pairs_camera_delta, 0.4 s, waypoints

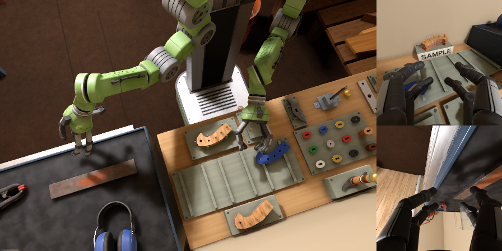R -391 43 945, -48 58 65, 61 76 -23, 65, tips 18 -12 146, 18 69 147, -18 52 147, -18 -9 146. L 224 76 1000, -8 99 10, -99 -9 5, 60, tips 18 38 147, 18 -38 147, -18 -20 146, -18 19 146. Base. Camera 1082, -1 -29 -96

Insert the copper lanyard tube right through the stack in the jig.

R: position x=+0 y=+0 z=+0 rotation rx=-0.1 ry=+0.3 rz=+0.1 grip=-1 thumb thumb_x=-1 thumb_y=+0 thumb_z=+0 index index_x=+0 index_y=+0 index_z=+0 middle middle_x=+0 middle_y=+0 middle_z=+0 ring ring_x=+0 ring_y=+0 ring_z=+0 | L: position x=+56 y=-58 z=+30 rotation rx=+12.0 ry=+1.9 rz=+4.5 grip=-1 thumb thumb_x=+0 thumb_y=+0 thumb_z=+0 index index_x=+0 index_y=+0 index_z=+0 middle middle_x=+0 middle_y=+1 middle_z=-1 ring ring_x=+0 ring_y=+0 ring_z=-1 | base forward=+0 left=+0 turn_left=+0.0
